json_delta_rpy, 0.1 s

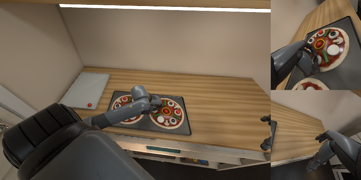R 488 -224 1094, 0 0 -100, 99 -12 0, 96, tips 17 -13 122, 29 106 123, 6 107 125, -18 107 121. L 464 170 874, 0 -1 -100, -90 43 -1, 7, tips 17 -29 107, 25 -61 109, 6 -44 69, -13 -41 62. Base. Head 38 48. Camera 112 48 1451, 53 41 -74, 62 -79 0

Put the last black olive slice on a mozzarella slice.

{"left": {"position": {"x": 0.0, "y": 0.0, "z": 1.1}, "grip": 0.10, "thumb": {"thumb_x": 0.0, "thumb_y": 1.1, "thumb_z": 0.5}}}
